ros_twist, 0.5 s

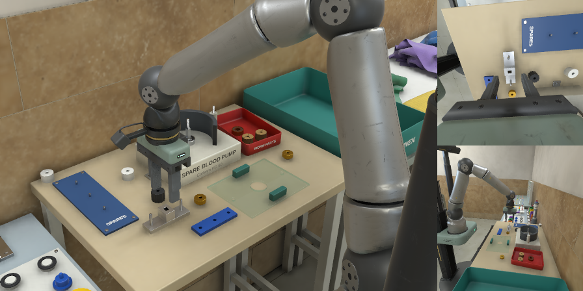R 484 75 79, 0 0 -100, 100 1 0, 49. Camera -239 576 710, 64 -57 -52, -66 -75 1

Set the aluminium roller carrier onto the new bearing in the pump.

twist: {linear: {x: -0.001, y: 0.001, z: -0.019}, angular: {x: 0.00, y: 0.00, z: 0.02}}
gripper: {position: 0.049}
